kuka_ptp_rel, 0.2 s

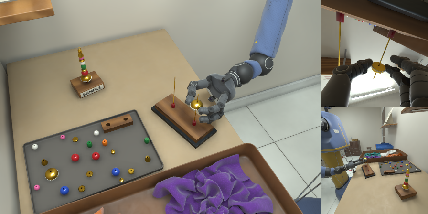R joints 35 76 -95 122 52 12 -51, 616 -295 116, 79 59 15, -56 80 -22, 37, tips 0 -16 177, 15 51 178, -15 36 182. Torso joints 705. Base. Camera 807 324 820, -9 -66 -75, -99 13 1

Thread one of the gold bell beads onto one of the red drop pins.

GRIP(42.6)
SET_thumb({thumb_x 0.0, thumb_y -8.4, thumb_z 0.4})
SET_middle({middle_x 0.0, middle_y 16.6, middle_z 2.4})
